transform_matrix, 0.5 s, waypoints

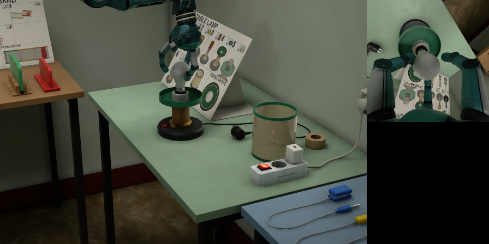R 622 15 1009, -6 27 -96, -17 95 27, 66, tips 0 -41 153, 36 21 153, -36 21 153. Base. Camera -141 -1592 1605, 40 83 -40, 90 -43 0
matrix: -0.984 -0.167 -0.059 0.622 -0.177 0.947 0.268 0.015 0.011 0.274 -0.962 1.009; gripper: 0.066; thumb: 0.000 -0.041 0.153; index: 0.036 0.021 0.153; middle: -0.036 0.021 0.153
base: 0.000 0.000 0.000

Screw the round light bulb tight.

matrix: -0.387 -0.891 -0.236 0.622 -0.922 0.375 0.094 0.016 0.005 0.254 -0.967 1.008; index: 0.035 0.020 0.153
